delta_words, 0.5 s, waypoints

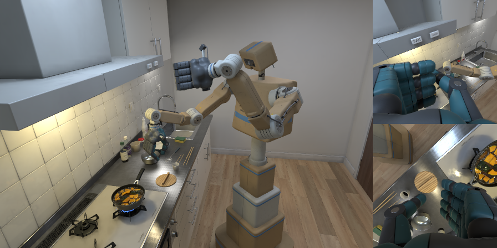R -227 720 1305, 0 100 0, -81 0 -59, 38, tips 0 -37 180, 43 27 183, 14 27 183, -14 27 183, -43 27 183. L -37 201 1047, -74 26 62, 67 19 72, 0, tips 0 0 181, 43 -9 145, 14 -9 145, -14 -9 145, -43 -9 145. Camera 971, -2 37 93, 100 6 0

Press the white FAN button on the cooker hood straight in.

R right 0 cw 12 close 5t500506500i500499500m500499500r500499500l500499500 L left 34 up 16 away 26 tipnear 1 tipleft 5t500500500i500500500m500500500r500500500l500500500
